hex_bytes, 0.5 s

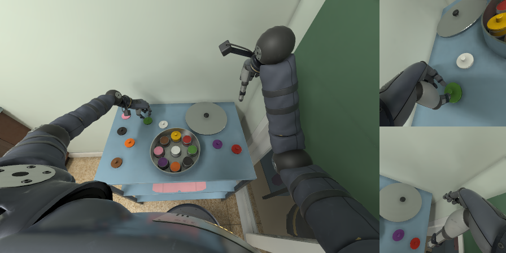R 193 347 417, 0 100 0, 27 0 96, 96, tips 15 -12 123, 21 106 124, 4 106 125, -13 107 122, -28 104 102. L -263 667 541, 0 100 0, -83 0 -56, 9, tips 15 -29 124, 15 -64 125, 7 -43 74, -10 -40 66, -21 -39 59. Base. Camera 719, 0 82 57, 100 0 0

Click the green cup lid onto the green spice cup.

8008008008008008000008008008008008008008008008008008008008008008007F17FE94E800800800FC37FF7BD7FF802849801800800800800800800800800800800800800
